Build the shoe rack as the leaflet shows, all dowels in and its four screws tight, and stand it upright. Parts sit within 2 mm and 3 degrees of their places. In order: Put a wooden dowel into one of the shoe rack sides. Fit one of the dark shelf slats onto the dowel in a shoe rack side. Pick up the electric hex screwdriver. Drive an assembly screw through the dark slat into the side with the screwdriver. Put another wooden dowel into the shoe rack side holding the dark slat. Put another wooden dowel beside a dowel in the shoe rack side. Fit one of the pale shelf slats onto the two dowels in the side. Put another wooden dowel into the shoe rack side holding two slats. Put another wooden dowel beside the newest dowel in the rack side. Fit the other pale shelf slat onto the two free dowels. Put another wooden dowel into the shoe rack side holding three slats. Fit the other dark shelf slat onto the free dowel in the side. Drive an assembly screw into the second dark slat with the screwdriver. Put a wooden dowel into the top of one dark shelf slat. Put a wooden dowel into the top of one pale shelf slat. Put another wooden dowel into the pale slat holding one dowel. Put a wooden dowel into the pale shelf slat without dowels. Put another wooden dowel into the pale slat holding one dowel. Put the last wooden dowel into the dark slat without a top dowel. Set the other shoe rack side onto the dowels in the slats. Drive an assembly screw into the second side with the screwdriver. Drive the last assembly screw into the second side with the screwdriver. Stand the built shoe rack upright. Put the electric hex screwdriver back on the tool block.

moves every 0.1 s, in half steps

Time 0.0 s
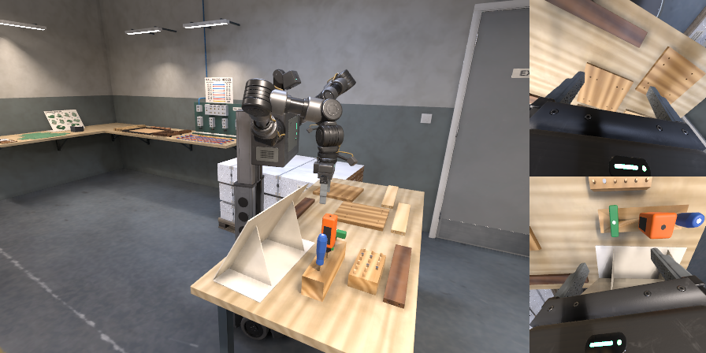C517 R555594492500600500470500405110e495509497 L577588613500600500530500595110e606494664

R500500500500500500460
R502498499499502498460
R505498496501504497460e497494503
R509496490501508493460e493490505
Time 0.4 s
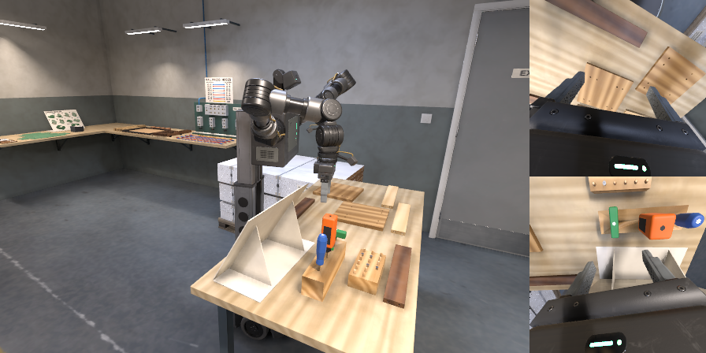C517 R555594492501600500468500405083e495509497 L577588613500600500530500595110e606494664

R514492481502512488460e486496503
R521488472503518481460
R526486463505524476467
R531484455506530472500
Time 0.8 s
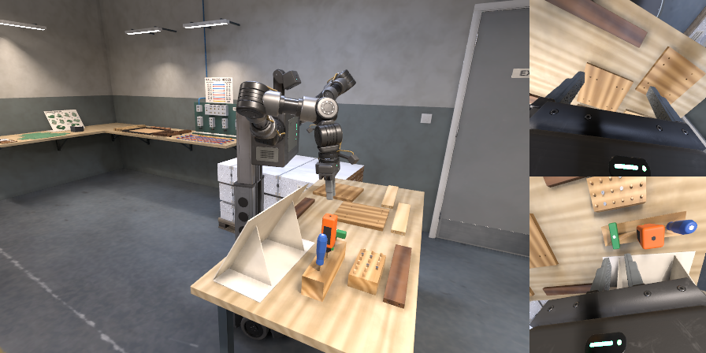C517 R560591485515599502456508411021e491511497 L577588613500600500530500595110e606494664

R534482447507532469500
R535480443510534466500
R534480441513536464500
R531480440515536463500
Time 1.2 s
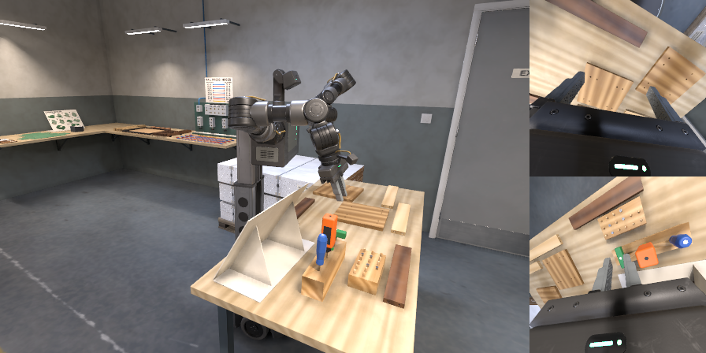C517 R566587474538592503440527425021e483522494 L577588613500600500530500595110e606494664

R528480437517536463500
R525480434517536463500e476578488
R523482434520534464500e478562494
R522482437522532465500e478534500
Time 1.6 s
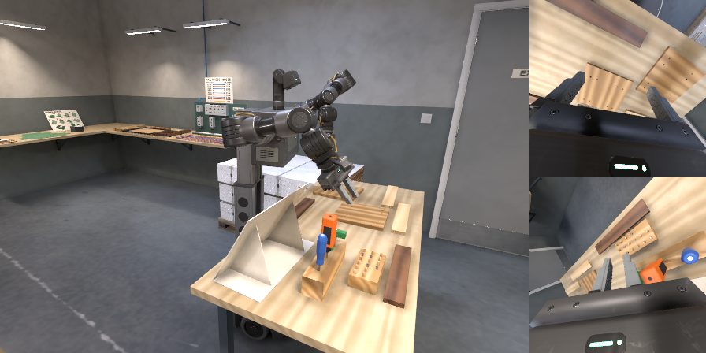C517 R571584462558581503434549443021e478536492 L577588613500600500530500595110e606494664

R515484437526530463500e476524504
R513484436529528464500e482514503
R508488436531526466500e487518501
R504496436535524469500
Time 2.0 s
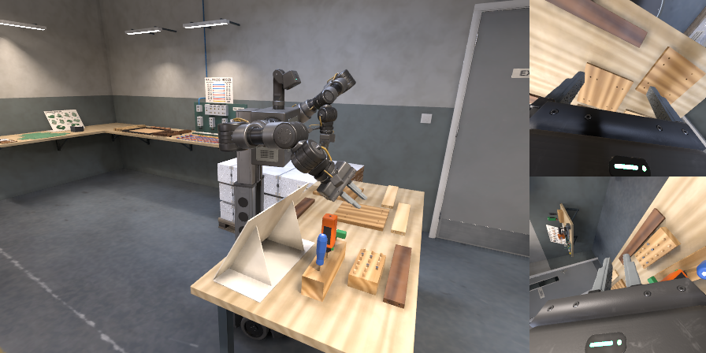C517 R573581448578562504442576471021e475540492 L577588613500600500530500595110e606494664

R502502436537522470500
R500506448533516480500
R500510468522508491500
R498514486514504498500
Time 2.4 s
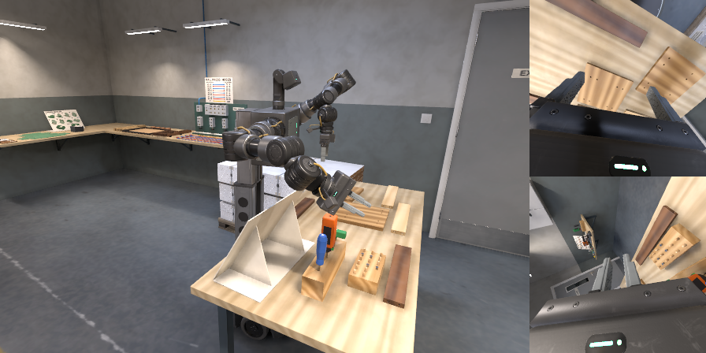C517 R573583439586551508450586493021e479547490 L577588613500600500530500595110e606494664

R492518486513504501500e540536488
R494516490513502501500e556534488
R500516496514500503500e569522489
R504518498512498504500e573504489
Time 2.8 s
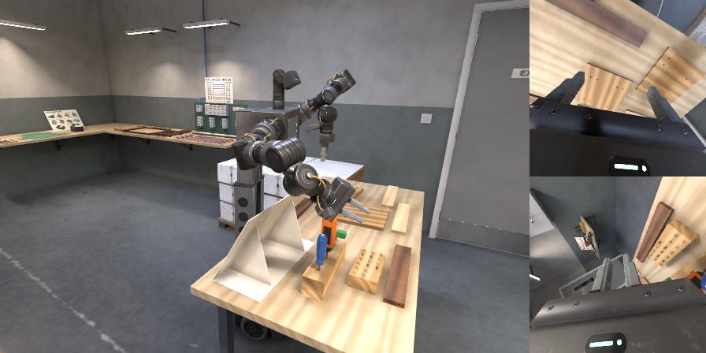C517 R572586437586550512449586502021e488553488 L576588613500600500530500595110e606494664

R504512500512498504500e579486492 L501500502
R504516505512498508500e574474496
R500518506508498514500e562468498
R497522503506496515500
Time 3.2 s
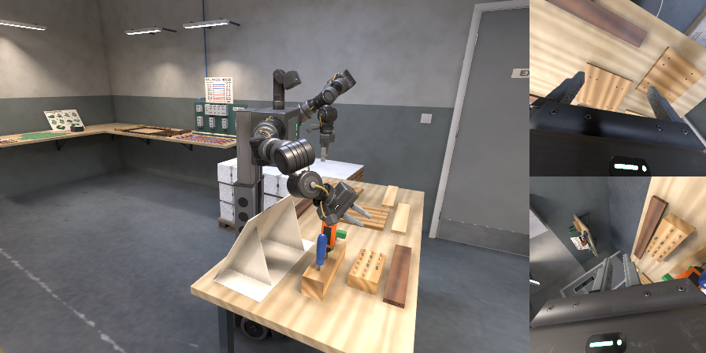C517 R573590437582554517444583507021e503549487 L577588613500600500530500595110e606494664

R494524502506496515500
R494530502507496517500
R495534504506496521500
R497550510504494531500
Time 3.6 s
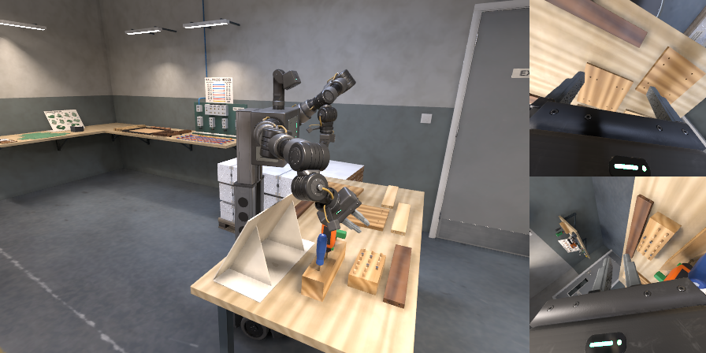C517 R572596438575563522434575509021e510545487 L577588613500600500530500595110e606494664

R500568515500492543500
R504582520495490552500
R509586522490490554500
R514588523484488552500
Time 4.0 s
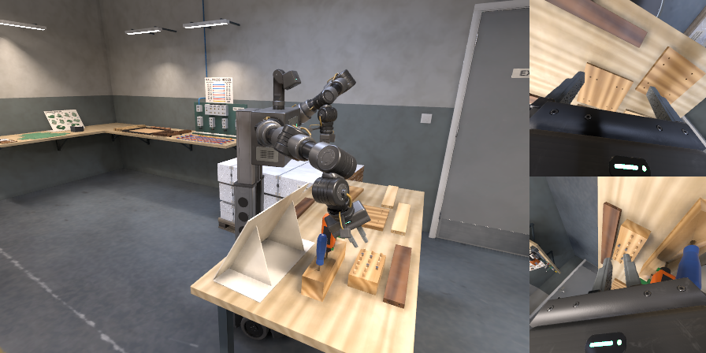C517 R573609441552582524415553503021e524545490 L577588613500600500530500595110e606494664

R516586524481488549500
R520584527478486548500e550512516
R525578529476486542500e536514513
R527570528476486536500e532514509
